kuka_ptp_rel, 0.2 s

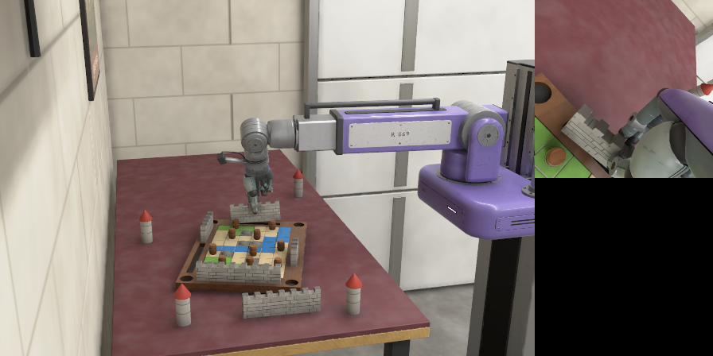R joints 7 90 76 -26 -95 91, 588 -140 64, -4 20 -98, -19 -96 -19, 9, tips 15 35 122, 23 59 122, 8 58 123, -8 29 64, -17 31 56. Torso joints 608. Base. Camera 910 1408 672, -21 -92 -32, -97 23 -1

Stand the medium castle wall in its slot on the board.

PTP_REL {A1 -0.58, A2 -0.31, A3 3.4, A4 -1.17, A5 -1.43, A6 3.01}
GRIP(0.0)
SET_thumb({thumb_x 1.3, thumb_y -0.3, thumb_z 0.2})
SET_index({index_x 1.0, index_y 0.6, index_z 0.9})
